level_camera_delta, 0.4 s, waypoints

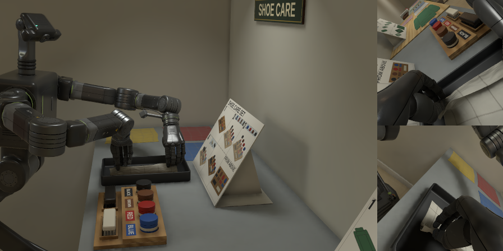R -256 550 1509, 0 100 3, -16 -3 99, 0, tips 15 39 124, 21 53 125, 4 53 125, -12 48 122, -27 49 109. L -70 547 1537, 0 100 -1, -16 1 99, 0, tips 16 -48 120, 20 -60 125, 4 -56 124, -12 -54 122, -28 -55 109. Base. Camera 602, 0 25 97, 100 0 0

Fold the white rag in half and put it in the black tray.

R494460534500500500500t501502499i500498499r500501500l500500500 L494458532500500500500t503477487i500520492m500507497r500499500l500500500 B500500500
